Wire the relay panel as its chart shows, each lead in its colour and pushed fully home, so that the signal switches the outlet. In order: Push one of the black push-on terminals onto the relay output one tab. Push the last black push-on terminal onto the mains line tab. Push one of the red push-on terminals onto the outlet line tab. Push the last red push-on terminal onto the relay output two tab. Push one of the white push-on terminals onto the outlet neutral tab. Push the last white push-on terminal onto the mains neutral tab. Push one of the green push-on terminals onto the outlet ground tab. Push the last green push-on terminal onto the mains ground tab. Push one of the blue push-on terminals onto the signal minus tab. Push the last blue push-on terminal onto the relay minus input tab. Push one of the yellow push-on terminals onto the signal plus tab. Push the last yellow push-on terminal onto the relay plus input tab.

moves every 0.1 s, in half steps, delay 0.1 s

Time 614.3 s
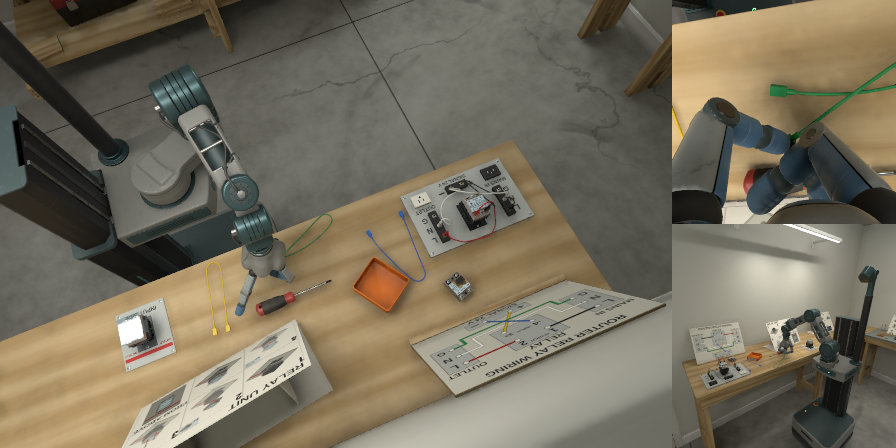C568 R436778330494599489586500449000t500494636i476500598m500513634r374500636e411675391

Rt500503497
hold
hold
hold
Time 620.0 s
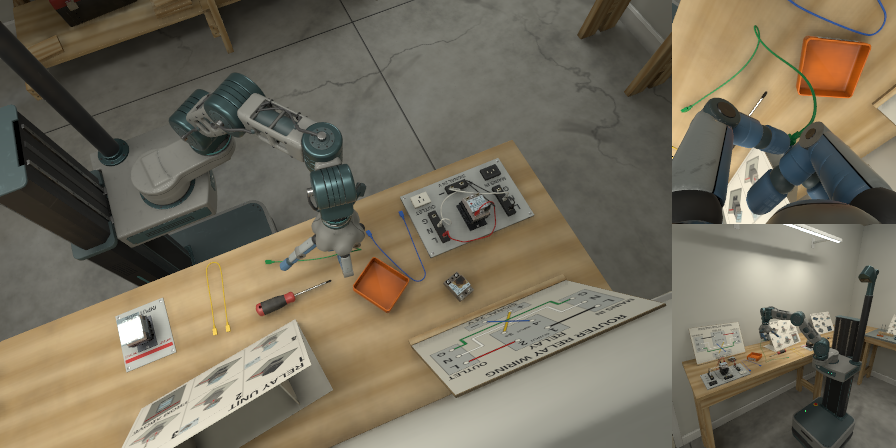C568 R484741328499599485526485405000t500494636i476500598m500513633r374500636e437680387

hold
hold
hold
hold
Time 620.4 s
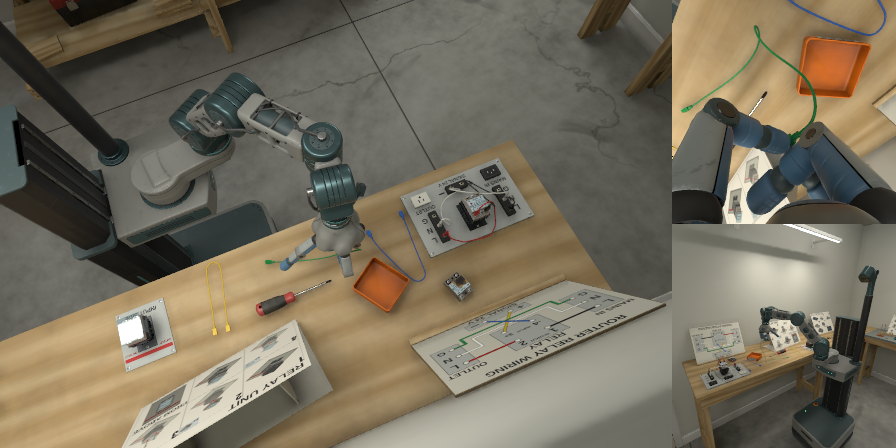C568 R484741328499599485526485405000t500494636i476500598m500513633r374500636e437680387

hold
hold
hold
hold
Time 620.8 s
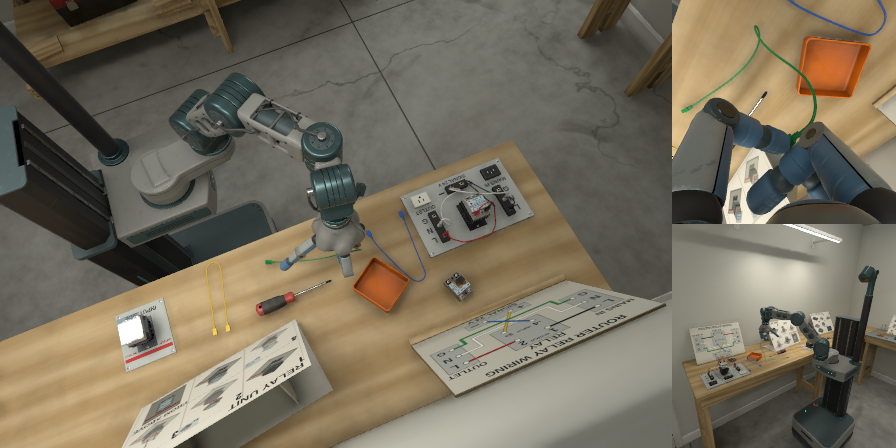C568 R484741328499599485526485405000t500494636i476500598m500513633r374500636e437680387

hold
hold
hold
hold
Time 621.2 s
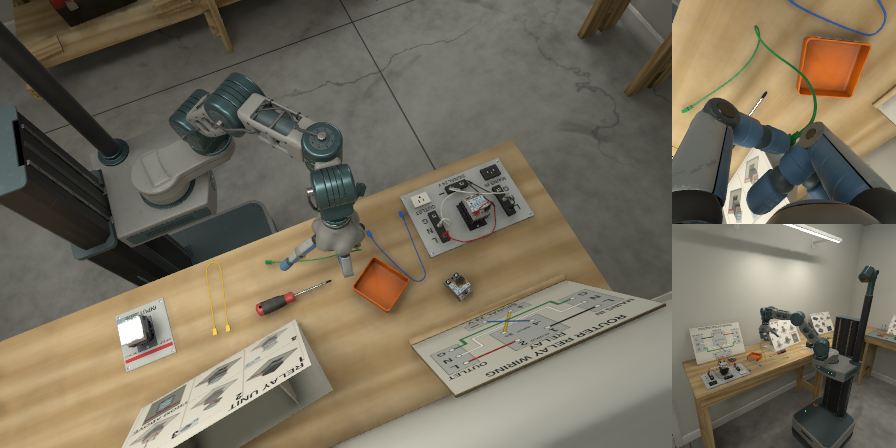C568 R484741328499599485526485405000t500494636i476500598m500513633r374500636e437680387

hold
hold
hold
hold
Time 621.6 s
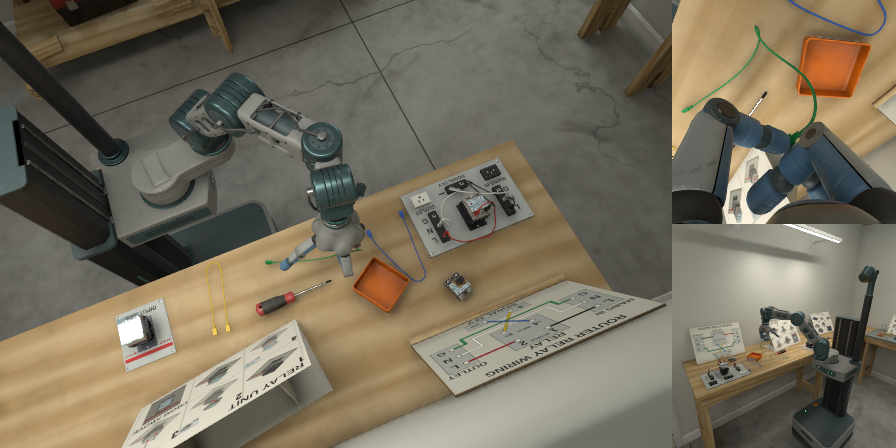C568 R484741328499599485526485405000t500494636i476500598m500513633r374500636e437680387

hold
hold
hold
hold
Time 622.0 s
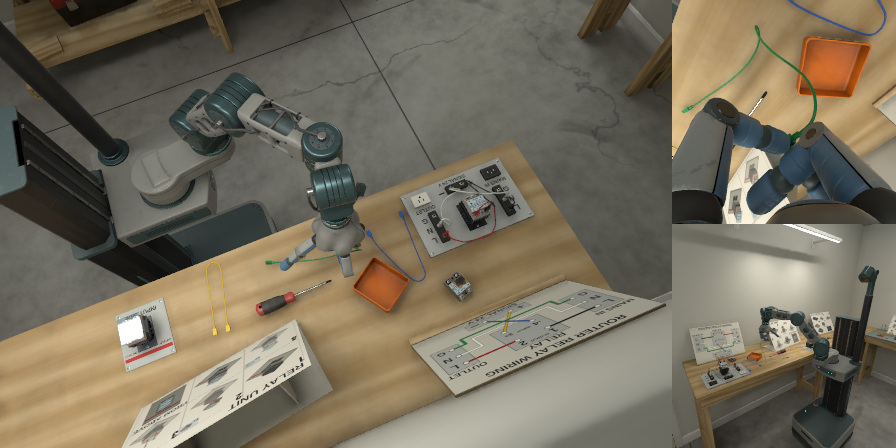C568 R484741328499599485526485405000t500494636i476500598m500513633r374500636e437680387

hold
hold
hold
hold
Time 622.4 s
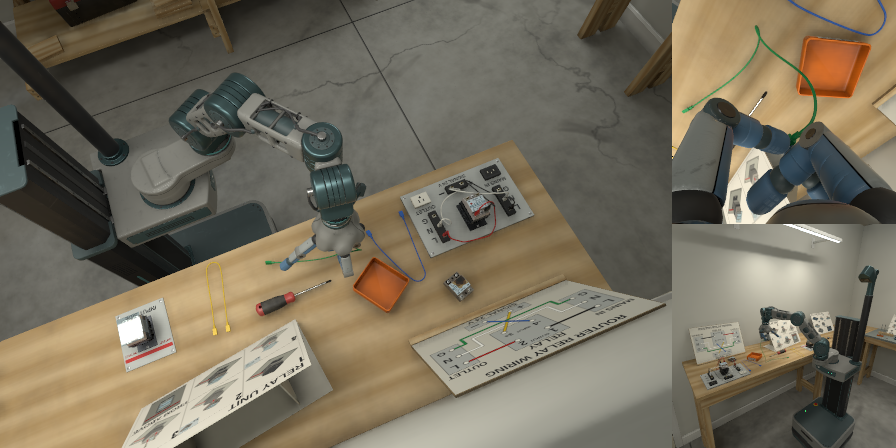C568 R484741328499599485526485405000t500494636i476500598m500513633r374500636e437680387

hold
hold
hold
hold
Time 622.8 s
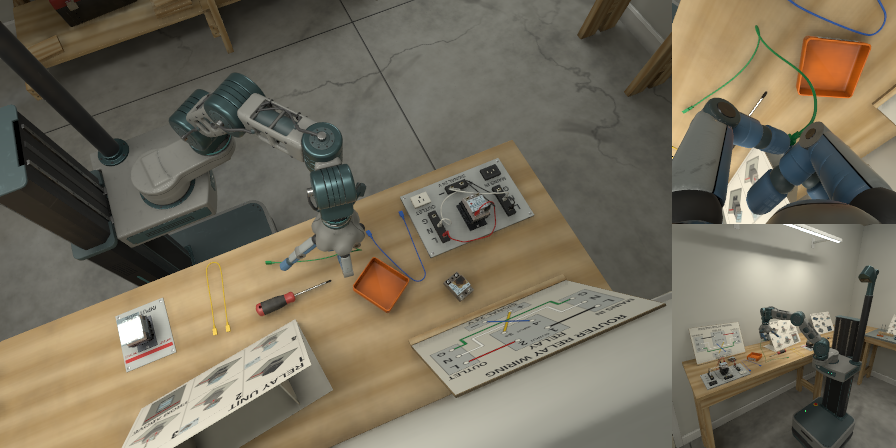C568 R484741328499599485526485405000t500494636i476500598m500513633r374500636e437680387

hold
hold
hold
hold
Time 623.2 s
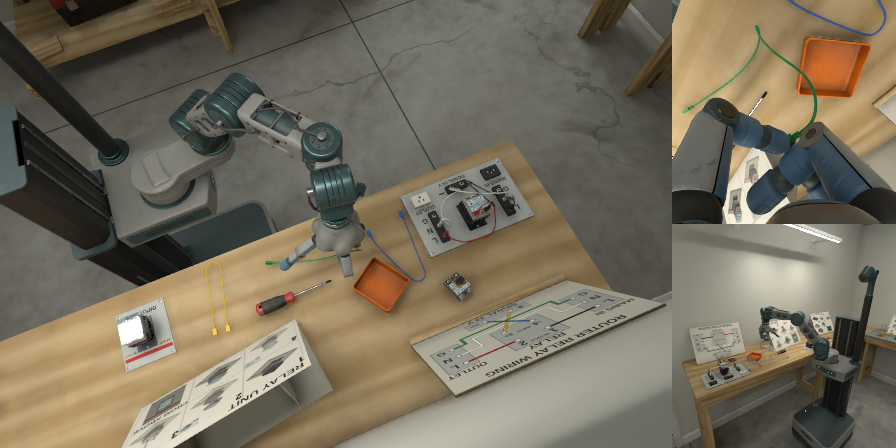C568 R484741328499599485526485405000t500494636i476500598m500513633r374500636e437680387

hold
hold
hold
hold
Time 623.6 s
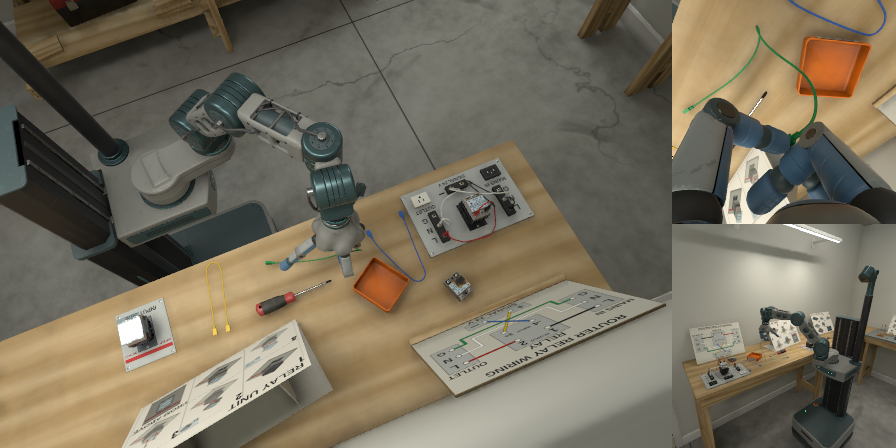C568 R484741328499599485526485405000t500494636i476500598m500513633r374500636e437680387

hold
hold
hold
hold
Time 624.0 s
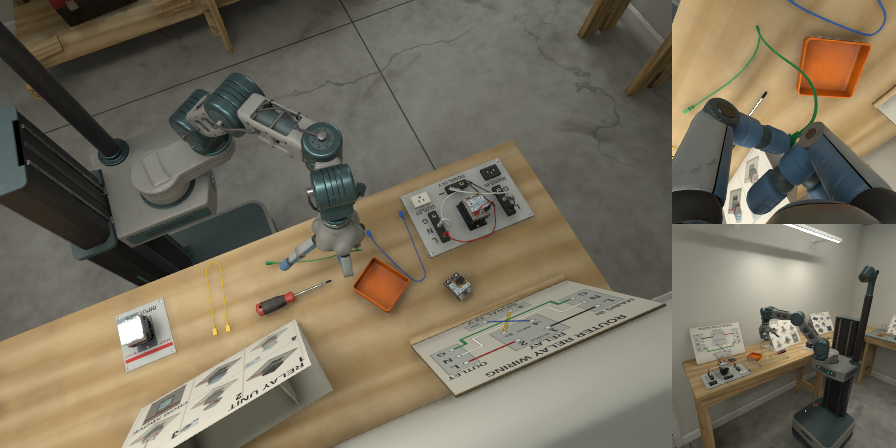C568 R484741328499599485526485405000t500494636i476500598m500513633r374500636e437680387

hold
hold
hold
hold
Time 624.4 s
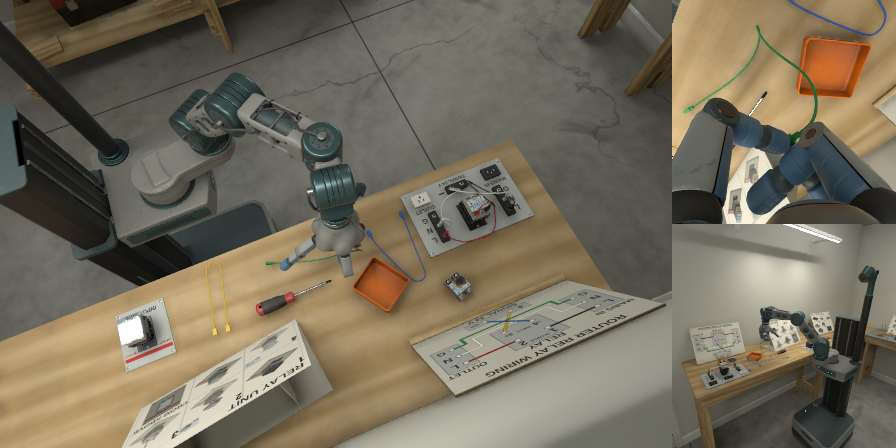C568 R484741328499599485526485405000t500494636i476500598m500513633r374500636e437680387

hold
hold
hold
hold
